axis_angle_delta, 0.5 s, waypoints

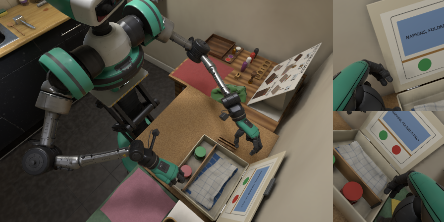R 492 -183 139, 14 0 -99, 95 27 14, 44, tips 15 17 125, 23 76 126, 7 76 126, -10 40 66, -22 39 60. L 665 102 152, 25 -39 -88, -97 -7 -24, 50, tips 15 -14 124, 24 -79 125, 7 -79 125, -10 -40 66, -21 -39 60. Base. Camera 631 -310 926, -39 38 -84, 76 64 -7

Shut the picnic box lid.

right position: -9.9 -4.2 1.2; rotation: 0.22 0.96 0.16 1.3; gripper: 4.4; thumb: 0.0 0.0 0.0; index: 0.0 0.0 0.0; middle: 0.0 0.0 0.0; ring: 0.0 0.0 -0.1; little: 0.0 0.0 0.0
left position: 4.0 2.2 3.1; rotation: -0.86 -0.13 0.50 22.2; gripper: 5.0; thumb: 0.0 0.0 0.0; index: 0.0 0.0 0.0; middle: 0.0 0.0 0.0; ring: 0.0 0.0 0.0; little: 0.0 0.0 0.0
base: 0.0 0.0 0.0
